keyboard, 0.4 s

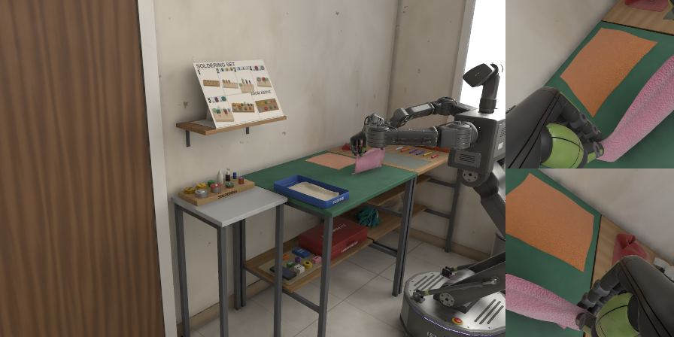R 720 592 2202, 0 100 0, -53 0 85, 0, tips 15 34 124, 21 47 125, 4 48 125, -12 47 121, -28 49 109. L 571 591 2074, -2 100 0, 46 1 -89, 0, tips 15 -36 126, 21 -50 125, 4 -49 127, -13 -47 122, -28 -49 109. Base. Camera 711, 0 31 95, 100 0 0

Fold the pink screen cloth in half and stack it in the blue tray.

R> d18 f24 s20 L> d18 f25 s20
